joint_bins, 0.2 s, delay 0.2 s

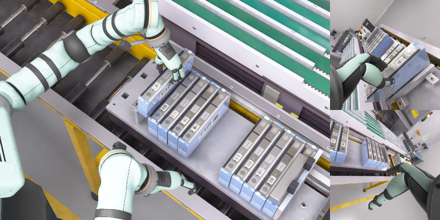R joints 134 54 -77 99 -129 107 -139, 562 -43 393, 0 0 -100, 100 0 0, 81, tips 13 -10 103, 18 89 104, 3 90 105. L joints 82 61 -11 83 131 -136 39, 602 298 348, -8 8 -99, -70 70 11, 28, tips 14 -20 105, 19 -60 105, 4 -61 105. Torso joints 110. Camera 518 -442 1498, 5 48 -87, 99 -12 -1

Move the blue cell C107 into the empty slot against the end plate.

128 128 128 128 128 128 128 255 128 128 128 128 128 128 128 128 128 119 127 137 133 122 134 123 39 128 128 128 128 128 128 128 128 128 128
